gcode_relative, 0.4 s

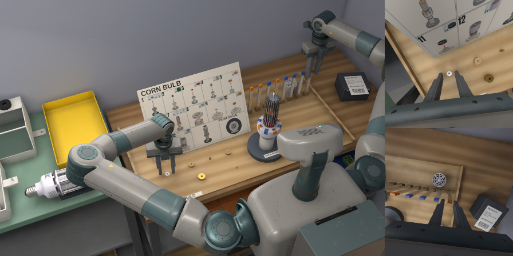R 685 -471 153, 0 0 -100, -1 -100 0, 27. L 533 247 36, 0 0 -100, -27 -96 0, 37. Base. Camera -465 514 1468, 61 -23 -76, -38 -93 -2

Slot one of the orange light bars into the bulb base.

T1 G91 G1 X-0.5 Y-0.5 Z-0.3 A0.0 B0.0 C0.0 S8.4
